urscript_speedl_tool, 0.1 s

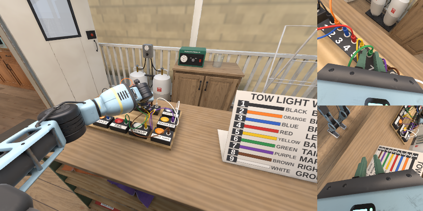R 427 250 118, -52 81 27, -43 -52 73, 21. L -101 429 641, -15 70 69, 97 -1 22, 21. Base. Head 17 35. Camera 1363, 0 58 81, 100 0 0

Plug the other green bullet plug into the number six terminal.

speedl(in_tool([0.000, 0.000, 0.000, 0.00, 0.00, 0.00]), a=5) # right
rq_move(206) # right
speedl(in_tool([0.002, 0.002, -0.015, 0.00, 0.00, 0.00]), a=5) # left
rq_move(192) # left
set_base([0.000, 0.000, 0.00])
set_head([0.00, 0.00])
